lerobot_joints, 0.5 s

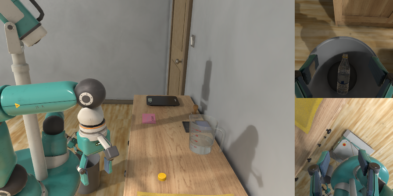R joints -1 5 78 -20 97 -132, 401 -332 950, 0 0 -100, -77 -64 0, 58. L joints 109 72 71 -115 -65 -164, 73 617 359, 80 0 -61, 0 -100 0, 96. Torso joints 285. Camera 521 -798 1356, 3 93 -36, 100 -2 2
{"right_j1.pos": -0.6, "right_j2.pos": 4.6, "right_j3.pos": 78.1, "right_j4.pos": -20.2, "right_j5.pos": 96.9, "right_j6.pos": -131.7, "right_grip.pos": 60, "left_j1.pos": 109.1, "left_j2.pos": 72.4, "left_j3.pos": 71.4, "left_j4.pos": -115.3, "left_j5.pos": -65.0, "left_j6.pos": -164.0, "left_grip.pos": 100, "t1.pos": 285.2}

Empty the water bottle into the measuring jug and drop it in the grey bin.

{"right_j1.pos": -0.5, "right_j2.pos": 4.6, "right_j3.pos": 78.0, "right_j4.pos": -20.1, "right_j5.pos": 96.9, "right_j6.pos": -131.7, "right_grip.pos": 60, "left_j1.pos": 109.1, "left_j2.pos": 71.9, "left_j3.pos": 71.7, "left_j4.pos": -115.5, "left_j5.pos": -65.3, "left_j6.pos": -163.7, "left_grip.pos": 100, "t1.pos": 285.2}
